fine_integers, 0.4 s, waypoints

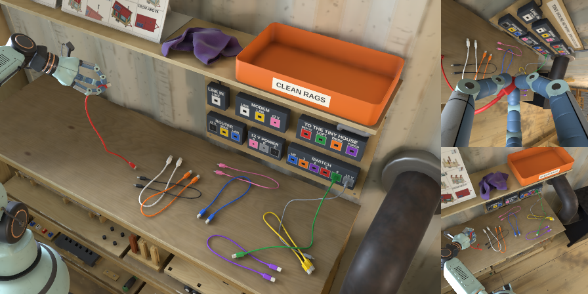R 427 -26 471, 59 -52 -62, -26 -84 47, 8, tips 0 -13 146, 8 5 144, -13 6 146. Base. Camera -346 -931 1298, 61 37 -70, 52 -86 0
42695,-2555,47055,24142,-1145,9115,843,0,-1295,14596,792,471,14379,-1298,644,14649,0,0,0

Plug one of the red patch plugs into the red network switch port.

40610,-3119,54906,23039,985,11399,0,0,-459,14201,-104,13,13829,-55,-218,13918,1,16,0
